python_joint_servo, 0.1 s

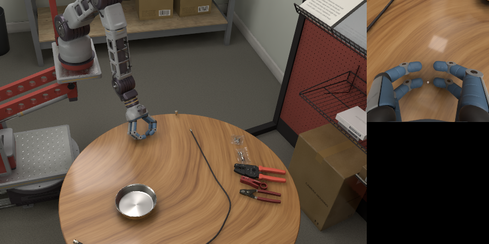R joints 67 44 128 0 -32 89, 520 -529 13, 25 -59 -77, -92 -40 1, 20, tips 18 -18 131, 18 18 131, -18 18 131, -18 -18 130. Torso joints 366. Camera 230 -1805 1256, 25 71 -66, 95 -30 5
arm.servo_j([1.173, 0.769, 2.236, -0.002, -0.555, 1.558])
arm.gripper.move(0.020)
arm.move_thumb(0.018, -0.018, 0.131)
arm.move_index(0.018, 0.018, 0.131)
arm.move_middle(-0.018, 0.018, 0.131)
arm.move_ring(-0.018, -0.018, 0.130)
torso.move(0.366)

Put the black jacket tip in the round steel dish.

arm.servo_j([1.173, 0.765, 2.241, -0.002, -0.556, 1.557])
arm.gripper.move(0.018)
arm.move_thumb(0.018, -0.016, 0.131)
arm.move_index(0.018, 0.017, 0.131)
arm.move_middle(-0.018, 0.017, 0.131)
arm.move_ring(-0.018, -0.017, 0.130)
